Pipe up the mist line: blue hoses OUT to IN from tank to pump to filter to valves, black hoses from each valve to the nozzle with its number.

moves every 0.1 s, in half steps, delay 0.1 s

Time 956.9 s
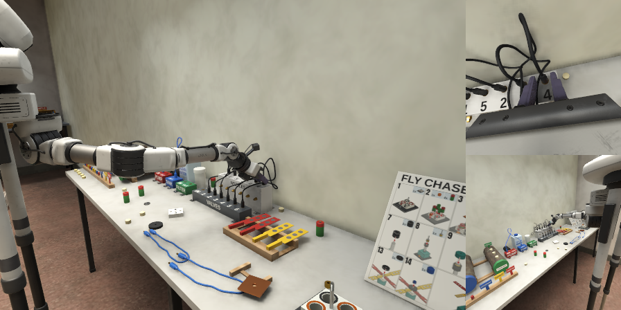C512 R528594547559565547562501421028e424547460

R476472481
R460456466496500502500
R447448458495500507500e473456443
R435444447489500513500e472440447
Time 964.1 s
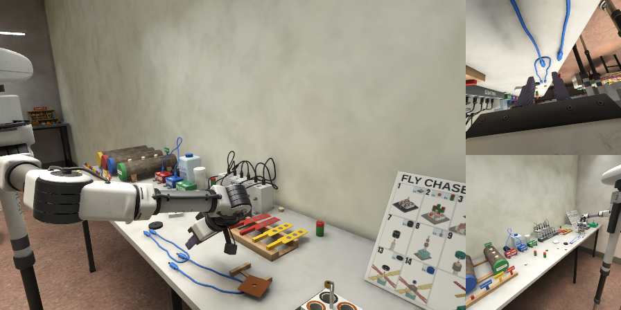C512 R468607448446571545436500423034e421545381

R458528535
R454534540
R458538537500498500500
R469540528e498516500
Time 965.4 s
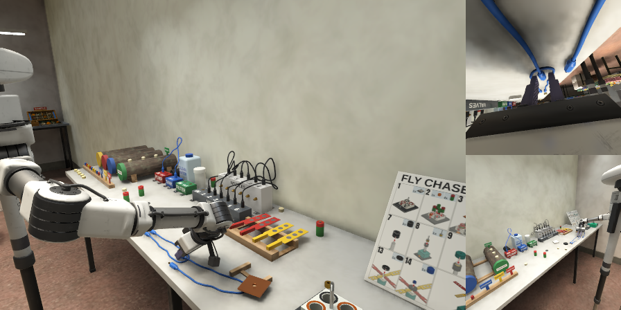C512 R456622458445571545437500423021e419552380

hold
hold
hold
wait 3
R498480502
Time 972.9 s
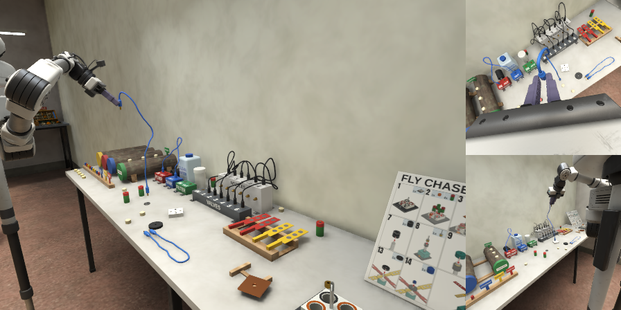C512 R384511561568571518526500403013e359495464

hold
hold
hold
R500520500
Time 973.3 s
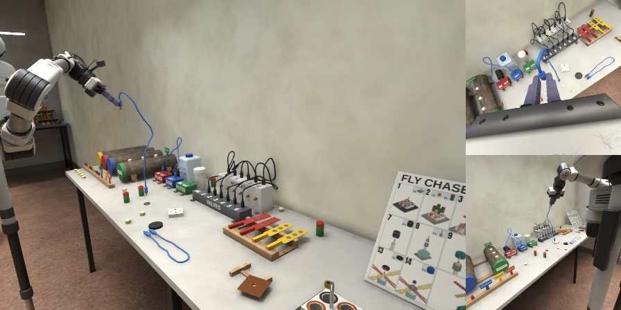C512 R384511561568571518526500403013e359495464

R500544498
R502574498
R502594500e510530485
R509608507e530544499
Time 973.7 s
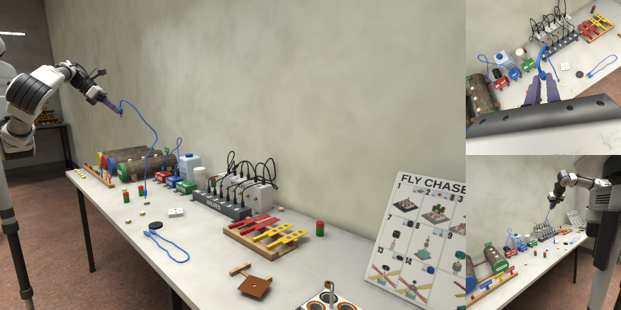C512 R384524560568571518526500403013e361499462

R518608518e548554515
R535600538
R549588555
R556578564
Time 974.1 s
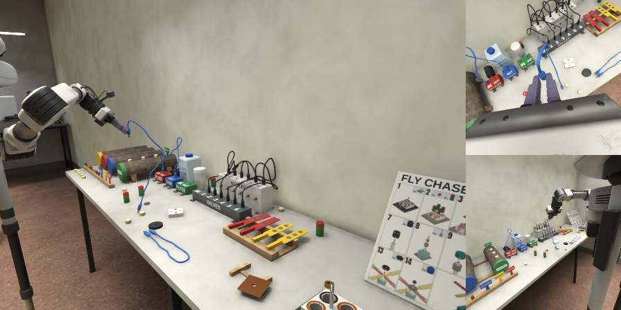C512 R390545567568571518526500403013e370507468

R558576566e558538564
R560574568e562560565
R560574568
R560574570
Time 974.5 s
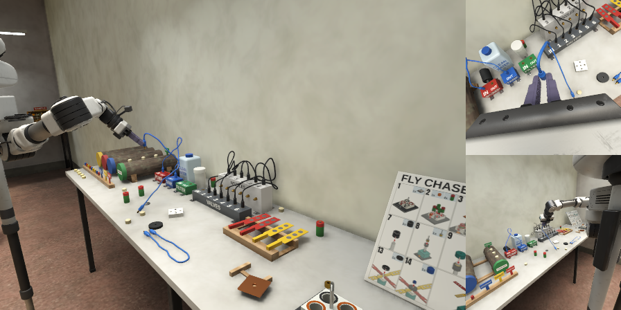C512 R402560581568571518526500403013e382516481

R560574568
R562574567e532540565
R562574567e527538563
R562572569e525544563
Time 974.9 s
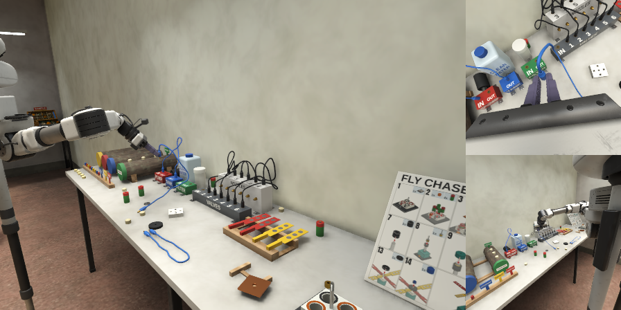C512 R414575594568571518526500403013e389524495

R562572569e522546566
R562574567e518546566
R560572568e514548567
R558568564e510544565
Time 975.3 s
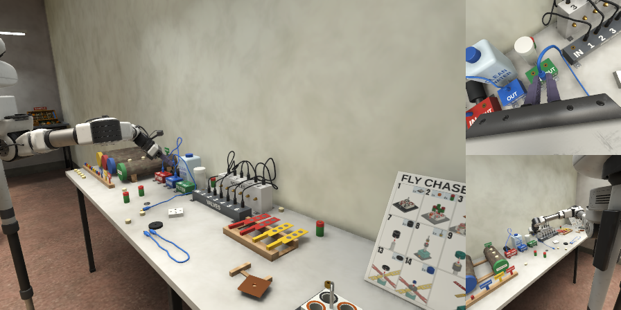C512 R426590608568571518526500403013e393534508

R553562558
R544548545
R532534533
R520516518
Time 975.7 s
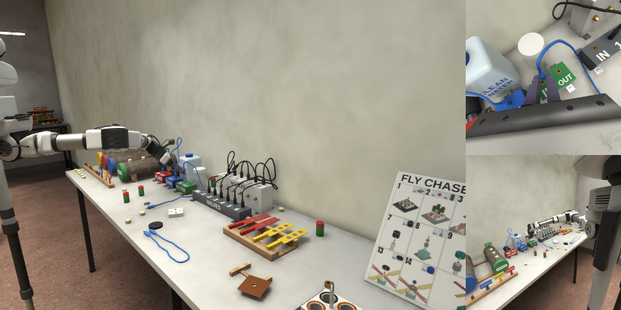C512 R434601618568571518526500404013e393541518

hold
R502498502
hold
hold
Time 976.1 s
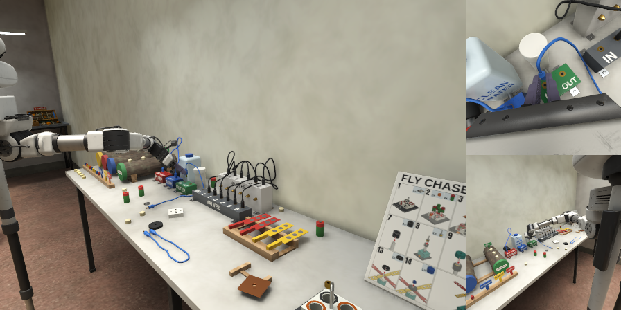C512 R436602619568571519526500403013e393542519

hold
hold
R498500500
hold
R498500502
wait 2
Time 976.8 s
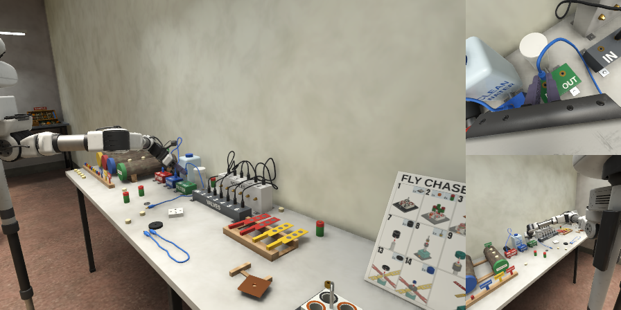C512 R435602619568571519526500403013e393542519

hold
R496506500
R492514501
R490520501
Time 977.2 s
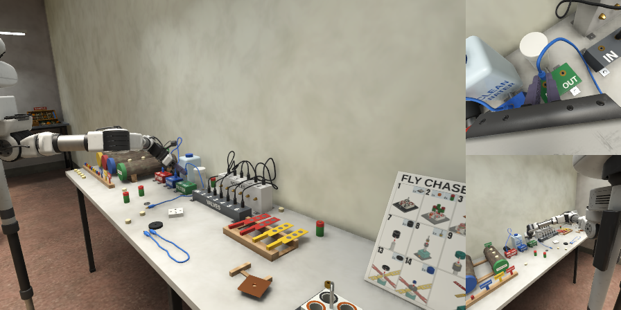C512 R435603619568571519526500403013e393543519

R490518501e503506506
R492518501
R496518500
R500514500
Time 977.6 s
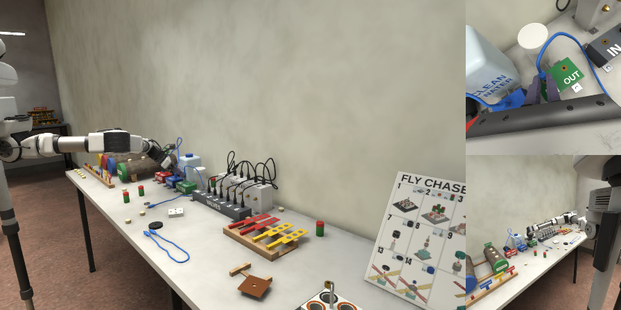C512 R433607619568571519526500403013e393544520

R500512500
R500510500
R500512500
R502512500
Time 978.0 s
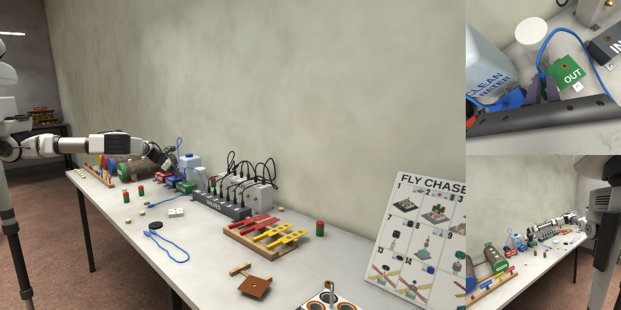C512 R433609619568571519526500403013e393546520

R500512500
R500510500500500502500
hold
hold
hold
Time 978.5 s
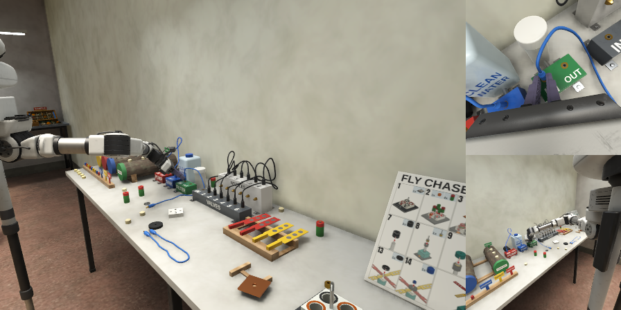C512 R433609619569570519526500403013e393547520

R500520500498500504500e499504506
R500532500499500506500e499508508
R500542500499500508500
R500548500
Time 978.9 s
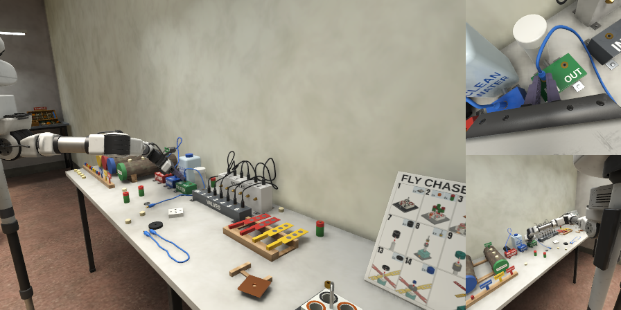C512 R433611619568571519526501403013e393547521

R498552500497498510500
R498556500
R498550500495500513500
R498548500
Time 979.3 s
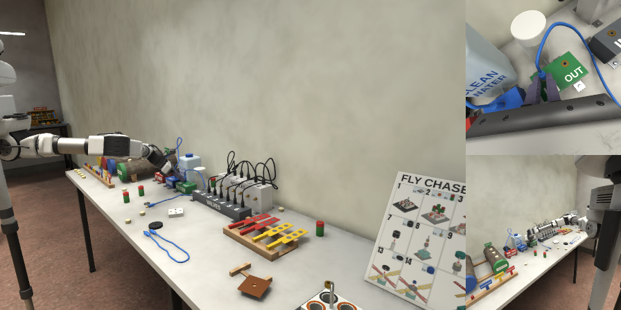C512 R433612619569570519526501403013e393548521

R500534500497500510500
R500518500497498506500
R500506500498498504500e500494502
R500498500e500490504
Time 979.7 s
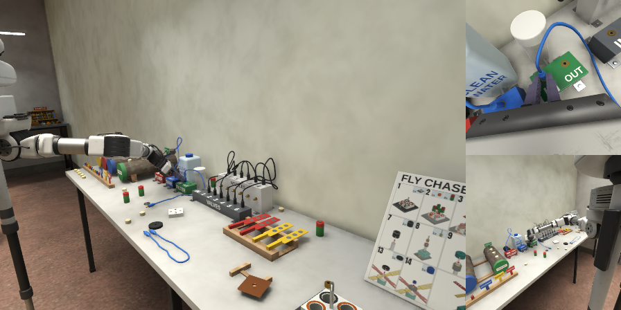C512 R433612619568570519526501403013e393548520

R500496502
R500496502500500500500
hold
hold
